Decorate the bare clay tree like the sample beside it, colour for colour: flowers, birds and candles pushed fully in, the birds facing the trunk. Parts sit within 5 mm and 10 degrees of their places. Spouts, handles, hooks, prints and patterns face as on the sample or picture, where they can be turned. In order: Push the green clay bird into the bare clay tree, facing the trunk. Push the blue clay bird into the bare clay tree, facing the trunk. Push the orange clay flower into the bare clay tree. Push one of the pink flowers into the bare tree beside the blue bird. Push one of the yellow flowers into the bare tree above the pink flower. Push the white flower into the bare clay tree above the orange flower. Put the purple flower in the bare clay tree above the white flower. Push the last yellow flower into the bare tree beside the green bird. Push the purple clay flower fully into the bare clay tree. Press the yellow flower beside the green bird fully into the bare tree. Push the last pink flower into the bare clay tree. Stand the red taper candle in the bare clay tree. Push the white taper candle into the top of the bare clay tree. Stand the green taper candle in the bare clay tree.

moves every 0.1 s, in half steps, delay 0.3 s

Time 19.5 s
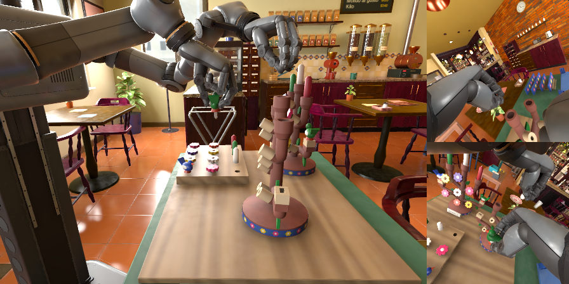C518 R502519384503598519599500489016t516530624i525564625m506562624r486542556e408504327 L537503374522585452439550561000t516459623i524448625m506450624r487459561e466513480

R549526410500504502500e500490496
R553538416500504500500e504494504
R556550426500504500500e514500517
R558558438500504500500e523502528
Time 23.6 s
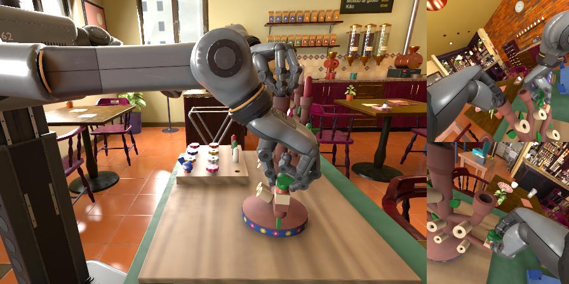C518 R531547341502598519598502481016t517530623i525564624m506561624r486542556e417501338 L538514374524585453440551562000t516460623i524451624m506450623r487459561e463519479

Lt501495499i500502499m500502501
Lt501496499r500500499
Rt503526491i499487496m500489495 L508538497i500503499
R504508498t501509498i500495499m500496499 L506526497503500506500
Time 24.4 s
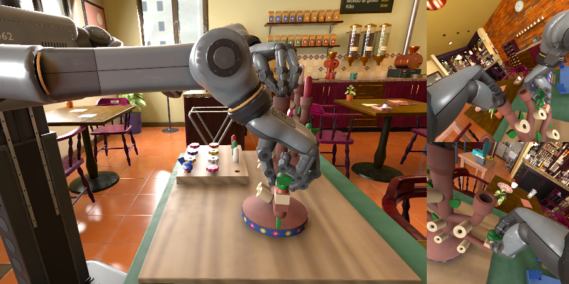C518 R531546341502598519598501481017t517530623i525564625m506562624r486542556e416502337 L538514374524585453440551562000t516460624i524450625m506450623r487459562e463518479

R498494498t500495500i501505500m500506500r500499502 L498464500r500500501
R500488498t500494500i501506500m500507500r500499505 L498480500t501497499r500501502
R500484496t500496500r500499505 Lt501496499i500501499m500501500r500500501
R500488498i500501500r500499505
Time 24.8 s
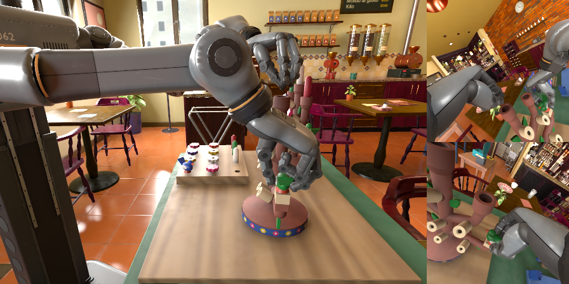C518 R531546341503598519598501482022t517527624i525567625m506564624r486542556e415502336 L538508374524585453440551562000t516460624i524449625m506450624r487459561e464517479

Rr500499505 L500500500i500502499r500500499
Ri500499500r500499505 Lm500501499r500500499
hold
R500498500 L498502502
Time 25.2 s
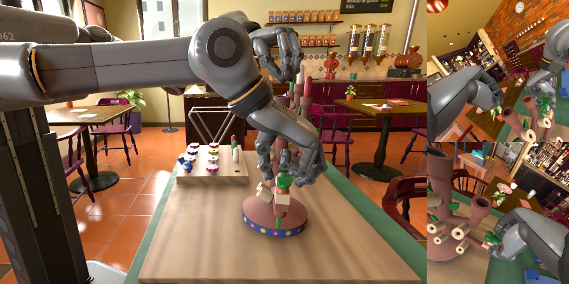C518 R531544340503598519598501482033t517522624i526572625m506571624r487541562e415501335 L538507374524585453440551562000t516459623i524448625m506450625r487459563e465516479

R500484498 L487506511500492504500t500504500i500495501m500494501r500500501
R499466494500498500500 L476510525499484506500t501516501i501485501m500484501r500501503
R497446494501492494500 L464520538497476508500t501521500i502475500m500472502r500501505
R498432498505484487500 L457526549497470512500t500522500i502482500m500479500
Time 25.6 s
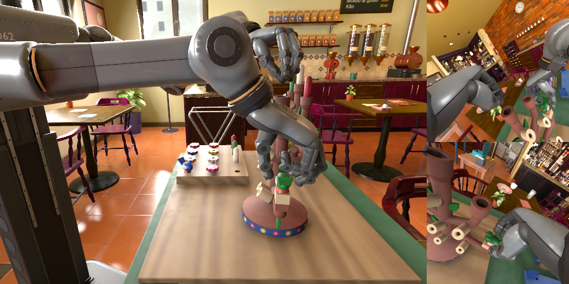C518 R531543340503598519598501482032t517522624i526571625m506571624r487540566e415501335 L538507374524585453440551561000t516459623i524448625m506450624r487459562e465516479

R501420508508478483500e487478475 L453530553499468514500i501486499m500486499
R502414520510474481500 L456534555499466512500t500507500
R506414534510472479500 L460538555497466512500
R507418546510472479500 L459540553497466514500i500499500
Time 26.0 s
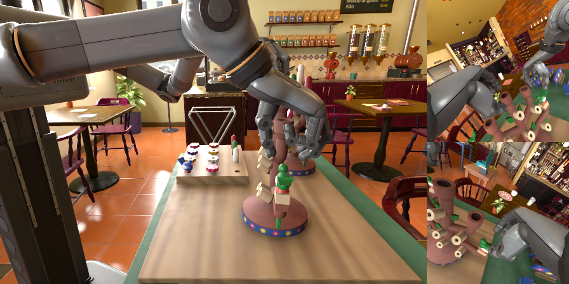C518 R531530340507597521599495490032t517522624i526571625m506571624r487540566e414498332 L530512383526586457425547547038t517480624i526426625m506425625r487460566e459524484

R510426557510474479500 L457540549499466514500e464530518
R511432565510472479500 L455540547499466514500e464528518
R512442571510472479500 L455542547499466514500
R512456577510474479500 L452544543499466514500
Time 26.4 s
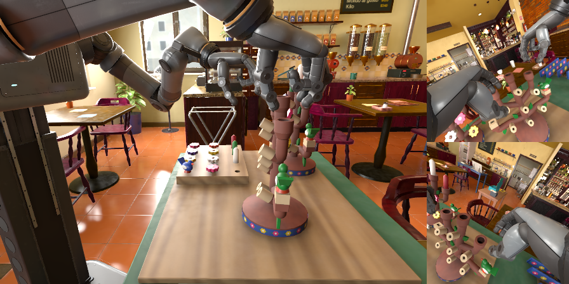C518 R532511348517594531597479510032t517522624i526571625m506571624r487540566e413494329 L520520395529588462412540525046t517485624i526422625m506422624r487460567e450533489

R512478577510474481500 L452544541499466514500
R510498571510476483500 L452544539499466512500
R507518548508482485500 L452546537499466512500
R502530522505488489500 L449548536499466514500e464524500
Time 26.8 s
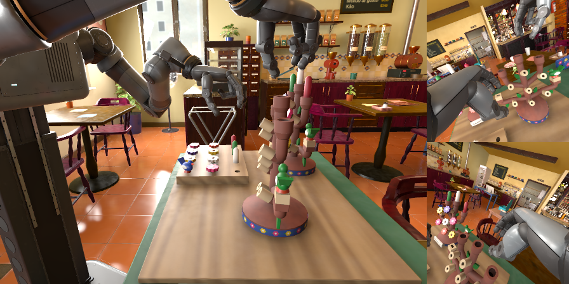C518 R535501363523589540590465525032t517522624i526571625m506571624r487540566e416492333 L511528404529590467405532504046t517485624i526422625m506422624r487460567e442540492

R501522506 L447548532499466514500e464522498
R500510500 L449550530499466514500e461522494
L449552528499466514500
L451554527499468514500
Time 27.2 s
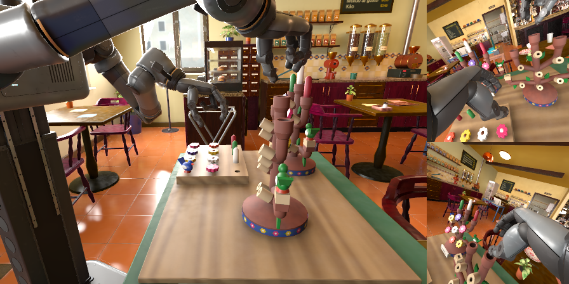C518 R536504374526583549581453536032t517522624i526571625m506571624r487540566e418496338 L499539414529592474406522475046t517485624i526422625m506422624r487460567e433546493

L454556525499466514500
L456560521499466514500
L461564516499466514500
L469564513499468512500e442522468
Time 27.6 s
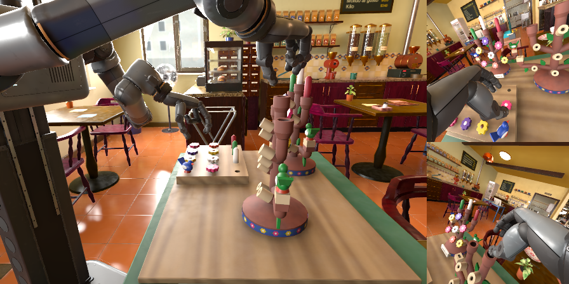C518 R536504374527583549581453536032t517522624i526571625m506571625r487540566e418497338 L488551420525595480413513452046t517485624i526422625m506422624r487460567e423550492

L481554508499474510500e439520460
L488540503501482508500e452514463
L494524501500490504500e474506479
L498510500
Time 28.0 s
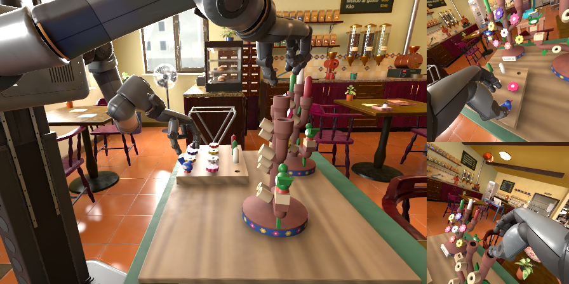C518 R536504374526583549581453536032t517522624i526571625m506571624r487540566e418497338 L480565424521597484427505431046t517485624i526422625m506422624r487460567e412555487

hold
hold
L500500500
hold
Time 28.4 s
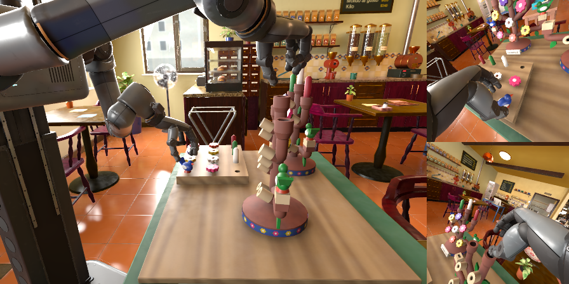C518 R536504374527583549581453536032t517522624i526571625m506571625r487540566e418497338 L479569424520597486432503427046t517485624i526422625m506422624r487460567e405557482

Rt500503500i500497500m500497500 L500502500t500497500i500503500m500502500
Rt500506500i499495500m500495500 L500512502t500494500i500505500m500505500
Ri499495500 L500524504502500502500i500505500
Rt500505500i499494500m500495500 L498528502t500495500i499506500m500505500
Rt500504500i499494500m500495500 L498526502t500496500i499506500m500505500
Rt500504500i499494500m500495500 L498524502500502500500t500496500i499506500
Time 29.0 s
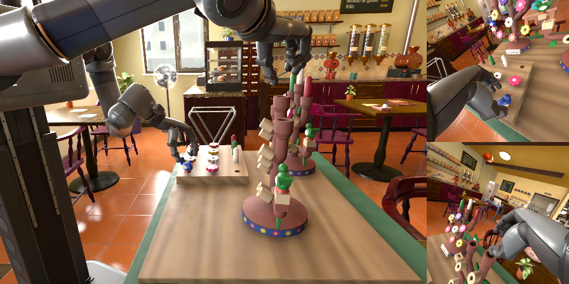C518 R536504374527583549581453536028t517524624i525569625m506568625r487540566e418497338 L479570424520597486432503427042t517483624i526424625m506423624r487460567e405557482

Rt500505500i499494500m500495500 L500522500t500496500i499506500m500504500
Rt500505500i499494500m500495500 L500512500t500496500i499506500m500504500
Rt500505500i499494500m500495500 L500504500t500495500i499506500m500504500
Rt500505500i499494500m500495500 Lt500495500i500502500m500504501
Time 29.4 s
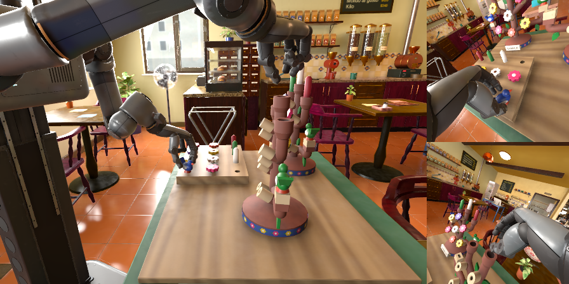C518 R536504374527583549581453536016t517530624i525562625m506562625r487540566e418497338 L478576425519597486431503427030t517477624i525431625m506430624r487460567e403557484

Rt500505500i500495500m500495500 Lt500500499m500505500
Rt500505500i500496499m500495500 Lm500505500
Rt500505500m500496500 Li500501499m500506499
Rt500505499i500497499m500498499 Li500503499m500501500
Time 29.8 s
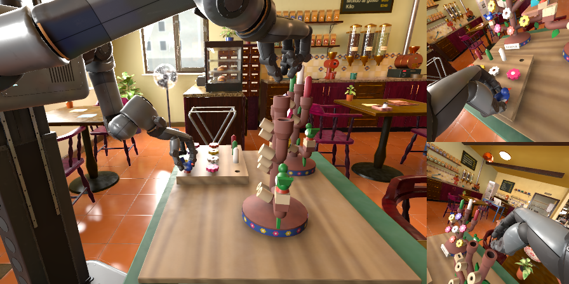C518 R536504374527583549581453536005t517535624i524556625m506557625r487540566e418497338 L478578425519597486431503428022t517474624i525436625m506433624r487460567e402557484

Rt501515494i499492497m500494496r500500498 Lt501487498i499509498m500505498r500500499
Rt502517493i499491496m500493496r500500497 Lt502475493i499514496m500510495r500500497
Rt501509497i500494498m500496499 Lt504467487i498518493m500514492
Rt501501500i500498499m500500501r500500497 Li498518493m500514493r500500497
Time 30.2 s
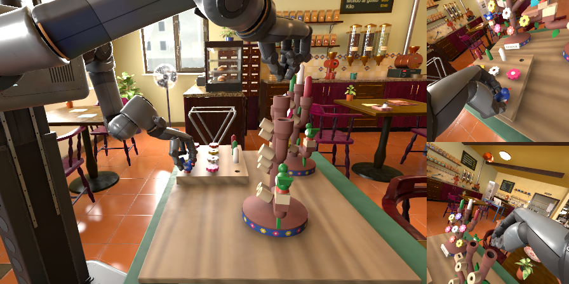C518 R536504374526583549581453536000t517540624i524552625m506552625r487540566e418497338 L479578425519597486431503428021t517474623i525435625m506438625r487460567e402557484

Rt501501499r500500497 Lt504469487i498520493m500515493r500500497
L500498500r500500497
Rr500501498 L500492500r500500497
L500482500
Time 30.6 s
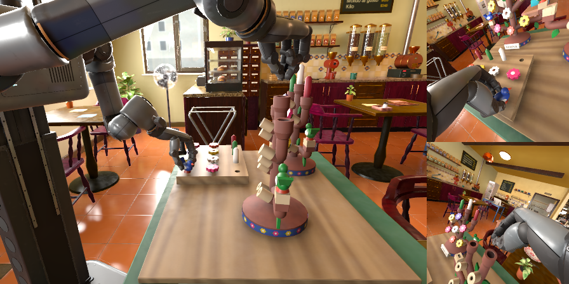C518 R536504374527583549581453536000t516542623i524552625m506550624r487540563e418497338 L478578425519597486431503428016t516471623i525437625m506439624r487460564e402557484

Rr500501500 L498474500r500500497
L500466500500502500500
L512450499500512500500e526498499
L526436497500522500500t505469488r500499499e541494504
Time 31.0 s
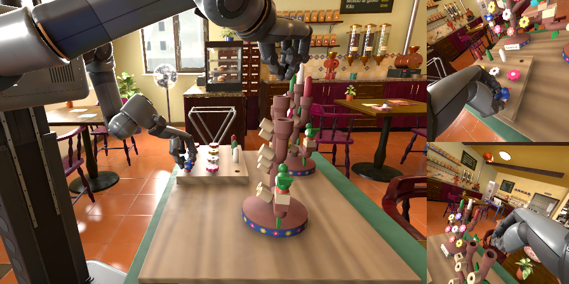C518 R536504374526583549581453536000t517541623i524552625m506550624r487541561e418497338 L479576425519597486431503428016t516470623i525437625m506439624r487460560e403557484

L550432493500530500500e554490500
L569434487500536502500e566486495
L581438485500538500500r500499499e572482492
L587444483500538500500e572480492
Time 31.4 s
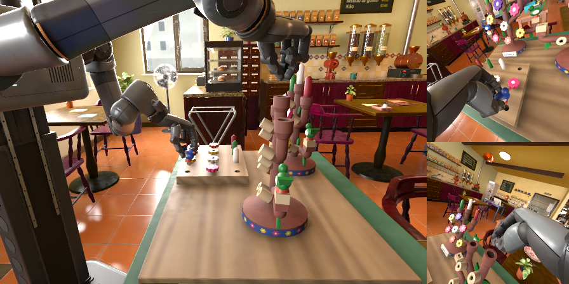C518 R536504374527583549581453536000t517541623i524552625m506550624r487541561e418497338 L480567424518597485427503432016t516470623i525437625m506439624r487460558e408556484

L588452481500536500500e571476490
R500500500 L592456478498536500500e569470491
R500510500 L594460478498538498500
R500518500 L596464476500538498500
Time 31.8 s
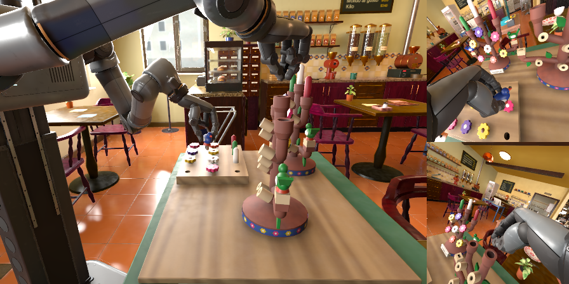C518 R536504374527583549581453536000t517541623i524552625m506550624r487541561e418497338 L498552421511598481410502457016t516471623i525437625m506439624r487458557e423552482

R500524500502500500500 L596470474500536500500
R500524498 L595472470498536500500
R500520498 L595478468498536498500
R500514500 L587484469500532498500
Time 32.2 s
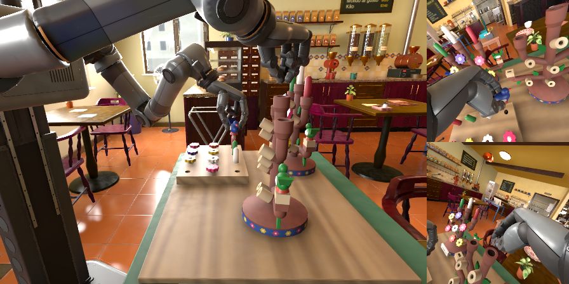C518 R536506374527583549581453536000t517541623i524552625m506550624r487541561e418498339 L519543416504598478401501485016t516471623i525437625m506439624r487458557e439545479

L564498475500524498500t506469487r500499500
L539512484498516496500
L517514492498508498500
L504508498
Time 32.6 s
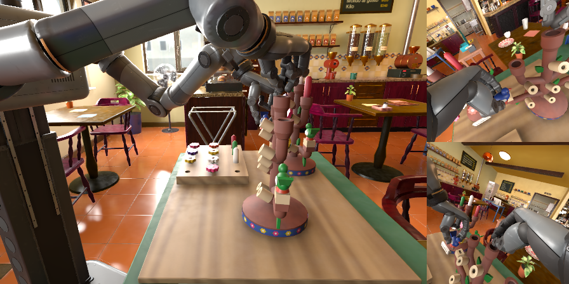C518 R537510374527583549581453535000t517541623i524552625m506550624r487541561e418500339 L537538410498597477400500509016t516471623i525437625m506439624r487458557e453533474

L500504500
R498500500
hold
L498502500
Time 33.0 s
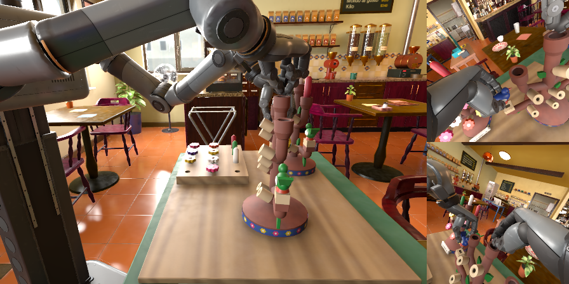C518 R537511374527583549581453535000t517541623i524552625m506550624r487541561e418500339 L544539407496597477402501519016t517471623i525437625m506439624r486457557e455531472

hold
hold
hold
hold
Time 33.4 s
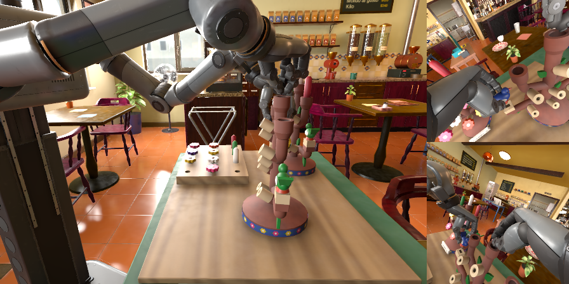C518 R537511374527583549581453535000t517541623i524552625m506550624r487541561e417500339 L544540407497597477402501519016t517471623i525437625m506439624r486457557e455531472

L496506502496500496500
L494514505493500493500
L494516505493500495500
R500502502 L496514502
R502512500 L500514500
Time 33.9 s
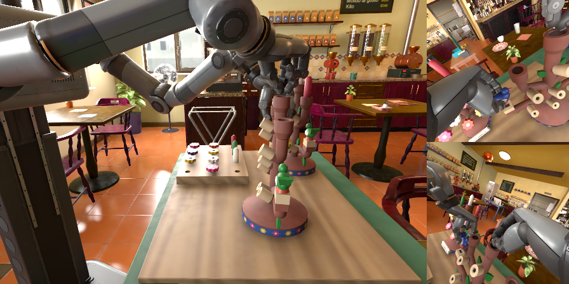C518 R537511374527583550581453535000t517541623i524552625m506550624r487541561e417500339 L544541407498597476402502519016t517471623i525437625m506439624r486457557e454532473

R504524498498500502500 L502512498
R504530496 L504510498
R505538493498500504500 L506512497
R507538493m500499500 L506514497500500500500
